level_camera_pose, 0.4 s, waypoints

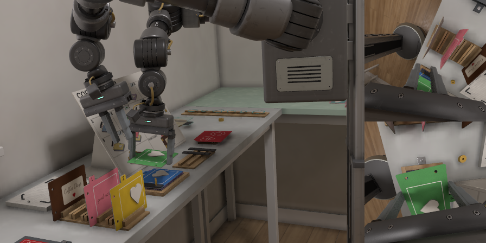R -120 409 1300, -12 99 0, -94 -11 32, 99. L -170 301 1144, 27 96 0, -93 27 24, 24. Base. Camera 499, -2 24 97, 100 8 0
R470602575488599500406489532099 L457575536527596500407527524024 B500500500

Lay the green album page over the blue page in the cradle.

R470610578500600500410500543096 L459580526508600499409508541024
